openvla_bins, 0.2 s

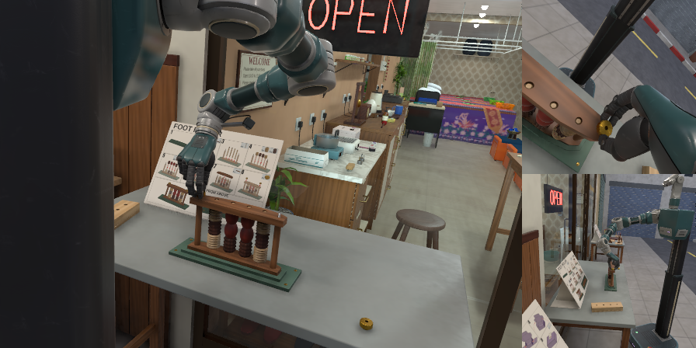R -152 41 983, -9 95 31, -28 27 -92, 18, tips 13 31 124, 24 64 125, 7 64 125, -10 43 56, -22 42 51. Base. Camera 504, 9 -96 -28

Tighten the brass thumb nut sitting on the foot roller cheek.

128 128 128 128 130 128 8 129 129 128 128 128 128 128 127 128 128 128 128 128 128 128 128 128 128
